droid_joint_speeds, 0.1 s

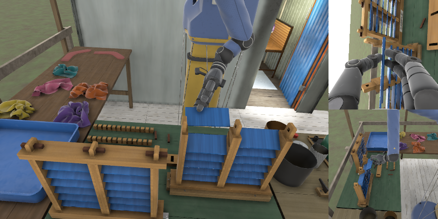R joints 114 2 -146 118 -77 -40 43, 808 -179 1164, 75 -39 -53, -58 1 -82, 2, tips 0 -13 176, 15 12 177, -15 12 177. Torso joints 927. Base. Camera 1442 -305 1613, -81 -2 -59, -5 100 4

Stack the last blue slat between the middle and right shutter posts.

[-0.02, 0.03, -0.01, -0.05, 0.04, -0.02, -0.07, 1.00, 0.000, 0.000, 0.000, 0.000, 0.000, 0.000, 0.000, 0.000, 0.000, 0.000, 0.000, 0.000, 0.00]
